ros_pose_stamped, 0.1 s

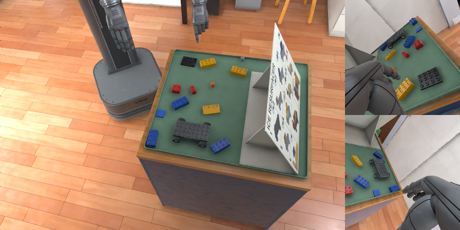R 563 38 273, 0 0 -100, 100 0 0, 81, tips 13 -10 103, 18 89 104, 3 90 105, -11 90 102, -24 88 86. L 485 333 107, 3 -2 -100, -94 35 -3, 61, tips 12 11 103, 13 -89 104, 5 -37 62, -9 -34 55, -18 -33 50. Base. Camera 1337 -10 958, -52 10 -85, 35 93 -10
right_pose: {position: {x: 0.5632, y: 0.0383, z: 0.2725}, orientation: {x: 0.707, y: 0.707, z: -0.001, w: 0.000}}
right_gripper: {position: 0.0806}
right_thumb: {thumb_x: 0.0125, thumb_y: -0.0103, thumb_z: 0.1033}
right_index: {index_x: 0.0178, index_y: 0.0890, index_z: 0.1043}
right_middle: {middle_x: 0.0033, middle_y: 0.0896, middle_z: 0.1053}
right_ring: {ring_x: -0.0106, ring_y: 0.0899, ring_z: 0.1022}
right_little: {little_x: -0.0237, little_y: 0.0878, little_z: 0.0858}
left_pose: {position: {x: 0.4847, y: 0.3327, z: 0.1071}, orientation: {x: -0.570, y: 0.822, z: -0.015, w: 0.008}}
left_gripper: {position: 0.0607}
left_thumb: {thumb_x: 0.0123, thumb_y: 0.0105, thumb_z: 0.1032}
left_index: {index_x: 0.0128, index_y: -0.0887, index_z: 0.1037}
left_middle: {middle_x: 0.0054, middle_y: -0.0369, middle_z: 0.0624}
left_ring: {ring_x: -0.0087, ring_y: -0.0341, ring_z: 0.0552}
left_little: {little_x: -0.0183, little_y: -0.0331, little_z: 0.0496}
base: {forward: 0.0000, left: 0.0000, turn_left: 0.000}

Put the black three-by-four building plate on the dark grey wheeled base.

right_pose: {position: {x: 0.5629, y: 0.0386, z: 0.2726}, orientation: {x: 0.707, y: 0.707, z: -0.002, w: 0.001}}
left_pose: {position: {x: 0.4845, y: 0.3330, z: 0.1071}, orientation: {x: -0.570, y: 0.822, z: -0.015, w: 0.008}}
left_gripper: {position: 0.0609}
left_thumb: {thumb_x: 0.0124, thumb_y: 0.0107, thumb_z: 0.1033}
left_index: {index_x: 0.0129, index_y: -0.0893, index_z: 0.1037}
left_middle: {middle_x: 0.0053, middle_y: -0.0364, middle_z: 0.0626}
left_ring: {ring_x: -0.0088, ring_y: -0.0344, ring_z: 0.0544}
left_little: {little_x: -0.0180, little_y: -0.0331, little_z: 0.0497}
base: {forward: 0.0318, left: -0.0438, turn_left: 0.086}
